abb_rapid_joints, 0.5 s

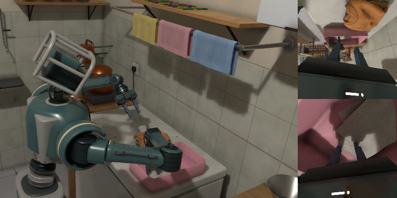R joints 86 35 -102 107 -102 78 8, 433 -127 23, 7 -4 -100, 91 -42 8, 40. L joints 71 59 -59 108 108 -66 -52, 470 148 212, 18 -70 -69, 97 0 26, 44. Torso joints 394. Base. Camera -287 -1135 927, 51 77 -39, 85 -52 8
T_ROB_R: MoveAbsJ [86.4,35.4,-102.1,107.0,-101.6,78.2,8.3], vmax, fine, tool0;
T_ROB_R: g_MoveTo 40.2;
T_ROB_L: MoveAbsJ [70.8,59.3,-59.1,108.3,108.5,-65.6,-52.4], vmax, fine, tool0;
T_ROB_L: g_MoveTo 43.7;
Set_torso [394.2];
Set_base [0.0,0.0,0.0];

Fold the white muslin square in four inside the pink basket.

T_ROB_R: MoveAbsJ [85.7,35.2,-102.5,106.5,-102.3,77.6,8.3], vmax, fine, tool0;
T_ROB_L: MoveAbsJ [70.7,59.3,-59.2,108.2,108.5,-65.7,-52.5], vmax, fine, tool0;
T_ROB_L: g_MoveTo 44.2;
Set_base [0.0,-0.1,0.0];
